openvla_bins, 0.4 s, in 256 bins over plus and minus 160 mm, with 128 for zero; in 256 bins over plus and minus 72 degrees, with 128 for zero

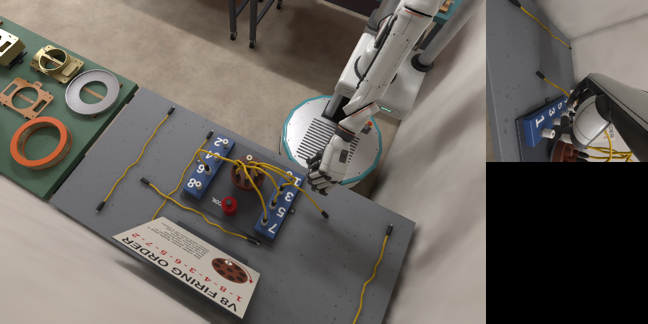R 230 56 1040, -59 35 73, 7 92 -38, 13, tips 25 42 155, 25 91 157, 9 62 105, -14 57 94, -30 56 85. Base. Camera 1129, -1 -37 -93

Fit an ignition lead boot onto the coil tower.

165 150 128 126 143 139 24 128 128 128 128 128 128 128 128 128 128 128 128 128 128 128 128 128 128
